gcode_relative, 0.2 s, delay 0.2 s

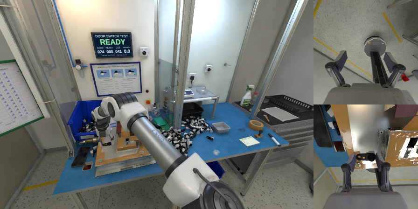R 690 -414 150, 1 0 -100, -71 -70 0, 54. L 564 248 328, 0 0 -100, 0 -100 0, 96. Camera 107 -77 758, 47 -74 -48, -84 -53 0

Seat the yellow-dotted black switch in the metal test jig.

T1 G91 G1 X-12.6 Y-16.6 Z6.9 A0.1 B0.4 C18.5 S44.2
T2 G91 G1 X0.0 Y-0.4 Z0.0
